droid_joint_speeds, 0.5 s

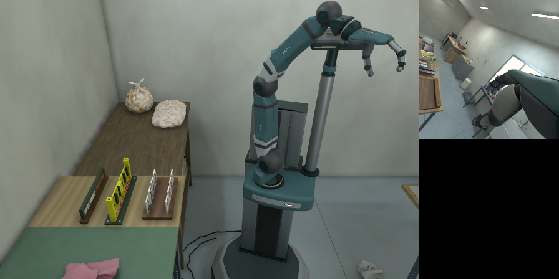R joints -63 -17 59 74 3, 202 312 1491, 18 41 -89, 45 78 45, 68, tips 15 5 124, 21 88 126, 4 89 125. Torso joints 519. Base. Camera 1218 105 1803, -81 -27 -52, -31 95 -1

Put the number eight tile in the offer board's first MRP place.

[0.42, 0.05, 0.38, -0.34, -0.03, 0.70, 0.000, 0.029, 0.000, 0.000, -0.033, 0.000, 0.000, -0.034, 0.000, 0.000, 0.000, 0.000, 0.000]
